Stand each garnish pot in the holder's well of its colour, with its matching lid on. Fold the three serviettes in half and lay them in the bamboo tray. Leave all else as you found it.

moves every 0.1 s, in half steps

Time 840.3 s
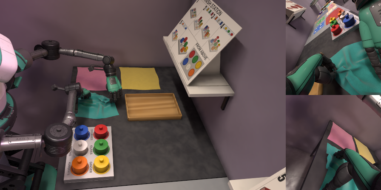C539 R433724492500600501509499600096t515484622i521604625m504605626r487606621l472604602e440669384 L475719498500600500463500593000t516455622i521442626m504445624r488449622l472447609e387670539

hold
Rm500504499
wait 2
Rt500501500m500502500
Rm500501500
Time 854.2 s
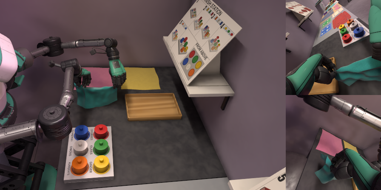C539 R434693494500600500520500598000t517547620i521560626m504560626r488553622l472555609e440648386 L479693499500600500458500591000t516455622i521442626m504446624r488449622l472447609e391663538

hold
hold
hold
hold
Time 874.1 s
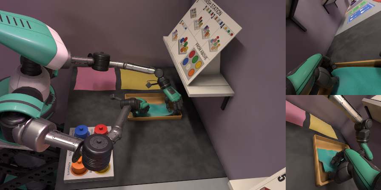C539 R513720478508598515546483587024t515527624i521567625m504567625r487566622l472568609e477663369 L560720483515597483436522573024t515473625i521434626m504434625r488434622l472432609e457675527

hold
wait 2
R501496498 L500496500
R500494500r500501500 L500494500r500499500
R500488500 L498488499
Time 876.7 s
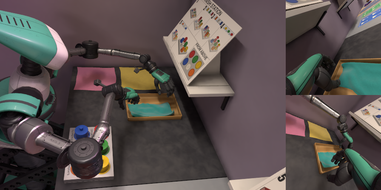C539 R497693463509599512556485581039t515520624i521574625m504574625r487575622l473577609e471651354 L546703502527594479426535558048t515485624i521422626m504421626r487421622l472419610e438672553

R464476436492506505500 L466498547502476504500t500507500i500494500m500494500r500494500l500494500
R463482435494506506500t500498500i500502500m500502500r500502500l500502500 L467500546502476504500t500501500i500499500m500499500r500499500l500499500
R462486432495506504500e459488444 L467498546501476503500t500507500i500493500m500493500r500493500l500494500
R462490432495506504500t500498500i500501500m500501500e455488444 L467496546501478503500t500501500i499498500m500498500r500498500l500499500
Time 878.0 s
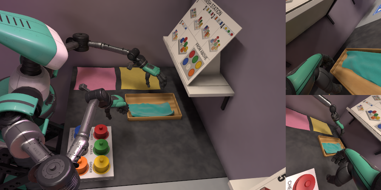C539 R485689442505600507562491578044t515517624i521577625m504577625r487577622l472579610e456648335 L536704516528595488413531538075t515498625i521408626m504408626r487408622l472407608e422667563

B461501499
B456501499
B460500499
B473500500
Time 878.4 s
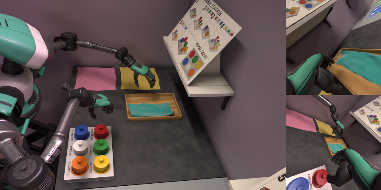C539 R466688440506600507562491578044t515517624i521577625m504577625r487577622l473579610e439648333 L518702514529595488413532538075t515498625i521408626m504408626r487408622l472407608e406667561

L510510499499500502500 B487499500
B491492500
B485482500
B475473501
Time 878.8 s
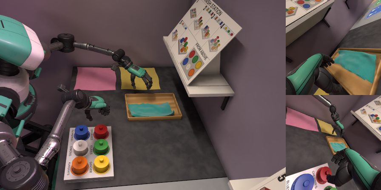C539 R463690437505600506562492578044t515517624i521577625m504577625r487577622l472579610e434648329 L515705511528595487413531538075t515498625i521408626m504408626r487408622l472407608e400667557

B469468501
B467466501
L502500501 B470468501
B476473501
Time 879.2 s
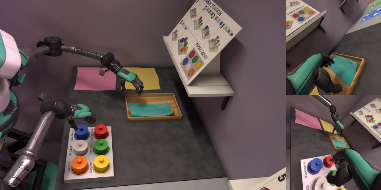C539 R450689421506600507562491578044t515517624i521577625m504577625r487577622l473579610e423648314 L502702495529595488413531538075t515498625i521408626m504408626r487408622l472407608e389667542

B484482500
hold
hold
hold
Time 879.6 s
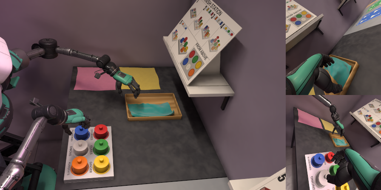C539 R447689416506600507562491578044t515517624i521577625m504577625r487577622l472579610e419648309 L499702490529595488413531538075t515498625i521408626m504408626r487408622l472407608e385667537

hold
hold
hold
hold
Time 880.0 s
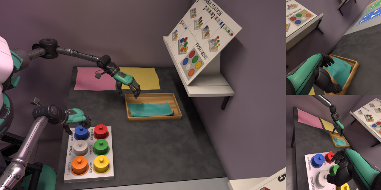C539 R447689416506600507562491578044t515517624i521577625m504577625r487577622l472579610e419648309 L499703490529595488413531538075t515498625i521408626m504408626r487408622l472407608e385667537

hold
L483502516502494504500t500503500i500497500m500497500r500497500l500497499
L463504534502486508500t500504500
L444506552504480512500t500507500i500493500m500493500r500493500l500494497
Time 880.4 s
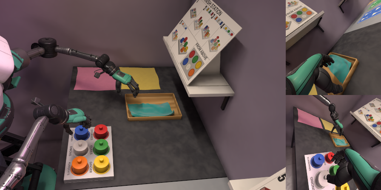C539 R447689417505600507562491578044t515517624i521577625m504577625r487577622l472579610e419648310 L496703494526596490410528534079t515500625i521406626m504406626r487406622l472405607e382666539

L433510562504476517500t500503500i500497500m500497500r500497500l500497499
L431512566504474517500t500507500i500493500m500493500r500493500l500494497
L432514564504474517500t500503500i500497500m500496500r500496500l500496498
L433516560502476515500t500506499i500494499m500493500r500493500l500495497
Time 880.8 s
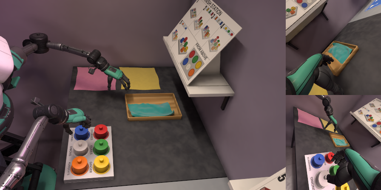C539 R447689417505600507562491578044t515517624i521577625m504577625r487577622l472579610e419648309 L482706508517598497403517518094t515508624i521398625m504399626r487398622l472399604e369662543

L435518556501480514500t500502499m500497499r500497500
L436518554502482513500t500504499i500497499m500496500r500496500l500497498
L438518551502482513500
L438520547501484510500
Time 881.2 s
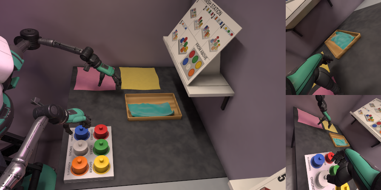C539 R447689417505600507562491578044t515517624i521577625m504577625r487577622l472579610e419648309 L468710520508600500400508504096t515511623i521395625m503394626r487393622l472396602e358659545

L440522543499486509500
L443524540500486507500
L445524539500488507500
L446524537499490506500
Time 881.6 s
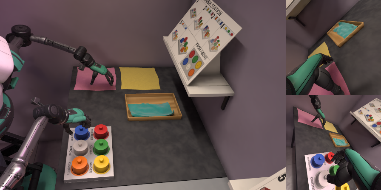C539 R447689417505600507562491578044t515517624i521577625m504577625r487577622l473579610e419648309 L456715529503600500400503494096t515512623i521395624m503394626r487393622l472396602e347654544

L450526532499490506500
L460522523500492504500
L472516515
L486518508
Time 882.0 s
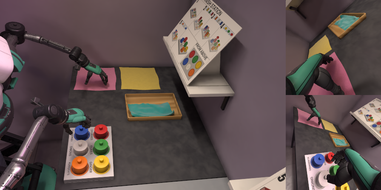C539 R447689417506600507562491578044t515517624i521577625m504577625r487577622l472579610e419648309 L447720534500600500401500489096t515512623i521395624m503394626r487393622l472396602e341651543

L496520502
L500520500
L500516500
L500514500
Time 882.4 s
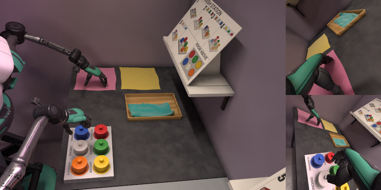C539 R447689417506600507562491578044t515517624i521577625m504577625r487577622l472579610e419648310 L447724534500600500401500489096t515512623i521395624m503394626r487393622l472396602e341651543

L500512500
hold
Lm501500500
L500504500
hold
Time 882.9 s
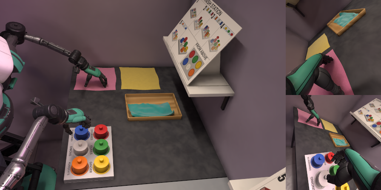C539 R447689417506600507562491578044t515517624i521577625m504577625r487577622l472579610e419648310 L447725534501600500401501489096t515512623i521395624m504394625r487393622l472396602e341651543

hold
L501504494
L503504488t501500500
L505504477
L504504470499500502500
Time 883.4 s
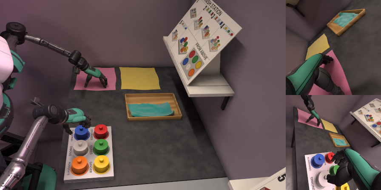C539 R447689417506600507562491578044t515517624i521577625m504577625r487577622l472579610e419648310 L447725532501600500401501488096t514513623i521395624m503394625r487393622l472396602e342652543

L505504465m502500500
L506504464
L507504462
L508504465t502499501
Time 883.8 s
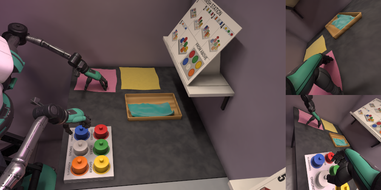C539 R447689417506600507562491578044t515517624i521577625m504577625r487577622l472579610e419648310 L448725526501600500401501488096t515513623i521395624m503393625r487393622l472396602e344653544

L507504466m503501501
L505502473t500499501
L503502480t499500500
Lt499500500
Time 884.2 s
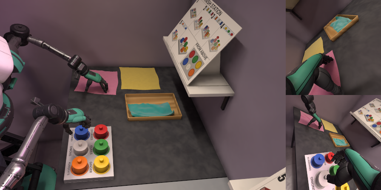C539 R447689417506600507562491578044t515517624i521577625m504577625r487577622l472579610e419648310 L449725521501600500401501488096t515512623i521395624m504393625r487393622l472396602e346654544

Lm503502500
hold
L499502497
L499494497m502502501
L499488502500502500500m501503501
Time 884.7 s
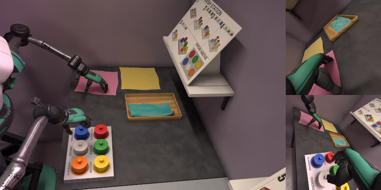C539 R447689417506600507562491578044t515517624i521577625m504577625r487577622l473579610e419648310 L449725520501600500401501488096t515512623i521395624m506393625r487393622l472396602e346654544

L498482511500506500500m500502501
L497482520500512500500m498499500
L497488528501518498500
L496498533499522497500e485500498
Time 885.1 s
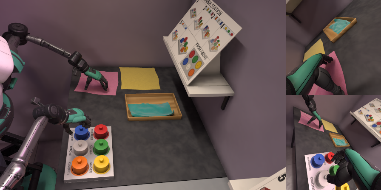C539 R447689417506600507562491578044t515517624i521577625m504577625r487577622l472579610e419648309 L449722524501600500400501496096t515512623i521395624m505394626r487393622l472396602e344652544

L498508527499516497500
L499514516501508498500
L499520506
L499518502500502500500
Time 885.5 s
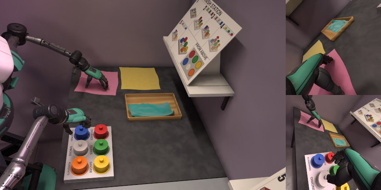C539 R447689417506600507562491578044t515517624i521577625m504577625r487577622l472579610e419648310 L449724528502600500400502504096t515512623i521395624m505394626r487393622l472396602e343653544

L498512499
hold
hold
hold
L499508494500498500500
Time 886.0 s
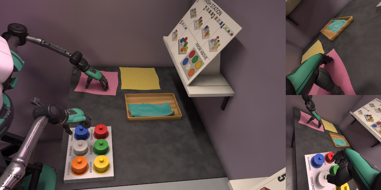C539 R447689417506600507562491578044t515517624i521577625m504577625r487577622l472579610e419648310 L449725528502600500400502504096t515512623i521395624m504394626r487393622l472396602e343653544

L500508488500496500500
L502510482498492499500
L502508473498490499500t504499501m501500500
L505508465497490501500
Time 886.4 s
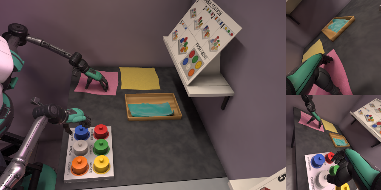C539 R447689417506600507562491578044t515517624i521577625m504577625r487577622l473579610e419648310 L449725526503600500400503499096t509514622i521395624m503393625r487393622l472396602e344654544

L505508461499490502500t509498502
L505508461500488500500t509497502
L506508459498490499500t509496502
L506508459497492501500t510496502m503501500
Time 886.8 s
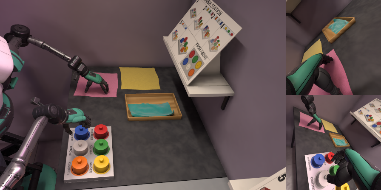C539 R447689417506600507562491578044t515517624i521577625m504577625r487577622l472579610e419648310 L450725519503600501400503492096t510515622i521395624m503393625r487393622l472396602e347655544

L505508461497492501500t512495503
L504508463t512494502
L504508467m502502501
Lt511494503
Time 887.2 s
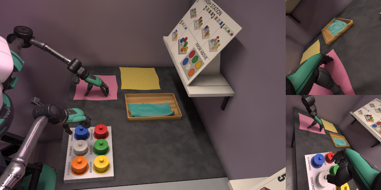C539 R447689417506600507562491578044t515517624i521577625m504577625r487577622l472579610e419648310 L451725513502600501401502489096t515514622i521395624m504393625r487393622l472396602e350657545

L500508488m503502501
hold
L500508493t508494502
Lm502503501
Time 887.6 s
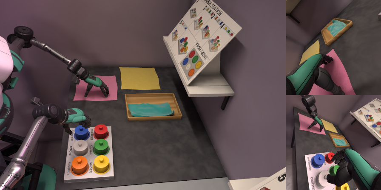C539 R447689417506600507562491578044t515517624i521577625m504577625r487577622l473579610e419648310 L451725512502600501401502489096t516514623i521395624m505393625r487393622l472396602e350657545

L501508491t508493502
L503508483m501503501
L505508473t507492502
L508510460
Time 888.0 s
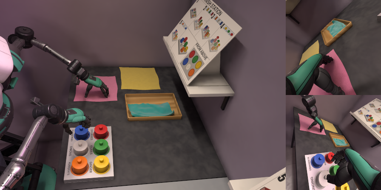C539 R447689417506600507562491578044t515517624i521577625m504577625r487577622l472579610e419648310 L452725510502600500401502489096t516513623i521395624m504394625r487393622l472396602e352657545

L509510451t507493502
L509510447
L509510447
L508510446
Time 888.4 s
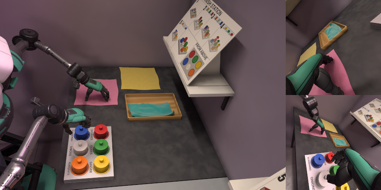C539 R447689417506600507562491578044t515517624i521577625m504577625r487577622l472579610e419648310 L454725501502600501401502489096t514511623i521395624m504394626r487393622l472396602e357660545

L508510446t510495502
L508510446
L510510445
L510510445t511495502m502501500
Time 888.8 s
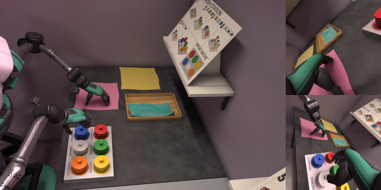C539 R447689417506600507562491578044t515517624i521577625m504577625r487577622l473579610e419648310 L455725492502600501401502489096t514511623i521395624m504394626r487393622l472396602e365664544

L508510446t511495502
L508510446t511496502e541514490
L508510449
L506510457t512496502
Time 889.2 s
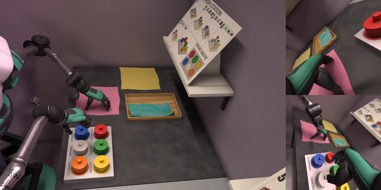C539 R447689417506600507562491578044t515517624i521577625m504577625r487577622l472579610e419648310 L457725482502600501401502489096t515512623i521395624m504394625r487393622l472396602e373667542

L504510467
Lm501500501
L500510488
hold
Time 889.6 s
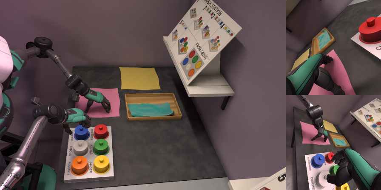C539 R447689417506600507562491578044t515517624i521577625m504577625r487577622l472579610e419648310 L457725479502600501401502489096t516512623i521395624m504394626r487393622l472396602e376668541

Lm502500500
Lm502500500
R500500500 L499506494t509495502
R499500502500498500500r500501500l500501500 L499498497
R496500507500496500500 L501490498t508496501
R495500511500496500500t500499500i500501500m500501500 L501480503t505497501
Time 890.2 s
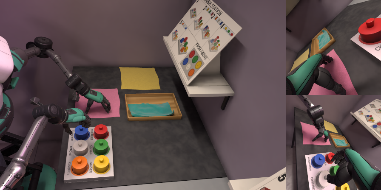C539 R447689417506600507561491579044t515517624i521577625m504577625r487577622l472580610e420648310 L457724478501600500401501489096t523509624i521395624m506394626r487393622l472396602e375668541

R492500516500494500500 L502476508500500500500t498500500m499500500
R490502524500492500500i500501500r500501500l500501500 L503478511500504500500t492502499i500501500m498501499r500502500l500501501
R487504537499490502500 L506482513500510500500t492502499m499501500
R487508548499490502500t500499500i500501500m500501500 L508482514500516500500t494501500i500502501m499502500r500502500l500502501
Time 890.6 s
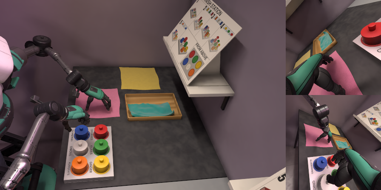C539 R445689422505600507556492582046t515516624i521577625m504578625r487578622l472580610e423647314 L458720480501600500400501492096t518509624i521396625m504395625r487395622l472396602e374666541

R486510562499488502500 L510482518499524502500m500502500r500502500
R485514570496486502500t500498500i500501500m500501500r500501500l500501500 L512482519499530502500t499497501i500504501m500503500
R483516577496486502500i500501500 L513484520499534502500t500495501m500500501r500503500l500502501
R483516581497486501500m500501500e539494581 L515486521500536500500t500490502i499505501m500501500r500505500l500504502
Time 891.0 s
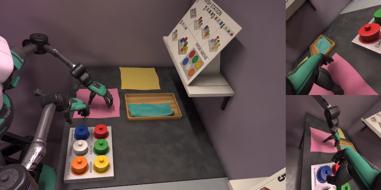C539 R442692436503600504549495587048t515515624i521578625m504579625r487579622l472581610e433647328 L461716484500600500401500513094t515507624i521400626m504397625r487397622l472398603e370664543

R483516581499486502500e533496579 L517486522500536500500t500497500i500502500m500505500r500504500l500501501
R485516578499486502500e527500578 L519486523500538500500t500498499i500504499m500504499r500504500l500501501
R486520572499486502500 L517492522502538501500t500500499i500503499m500505500r500503500l500503502
R490520566500488500500 L518494520500536500500t500497500i500503500m500505500r500504500l500503501
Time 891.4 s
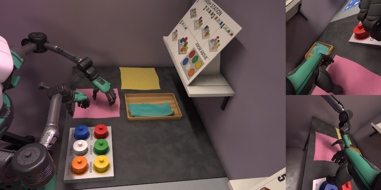C539 R439696453501600503539497592049t515514624i521579625m504579625r487579622l472581610e439647344 L464714488500600500408500539084t515502624i521405625m504401625r487403622l472401605e370662543

R489520564500488500500 L516496519500534500500t500497500i500502500m500505500r500504500l500503502
R491520565500488500500 L515498521500532500500t500495500i500504500m500501500r500505500l500504502
R491522565500488500500 L515500521500530500500t500499500i500502500m500502500r500501500
R489526564500490500500 L517502522500530500500t500496500i500505500m500505500r500504500
